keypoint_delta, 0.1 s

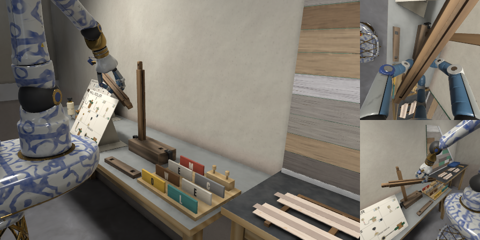R -268 170 1106, 23 90 37, 85 -37 37, 36, tips 0 -24 149, 24 15 148, -21 16 146. Base. Camera 497, 0 27 96, 100 -2 0

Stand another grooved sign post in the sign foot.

R524493491530471553505473529t500524489i493484495m506483496
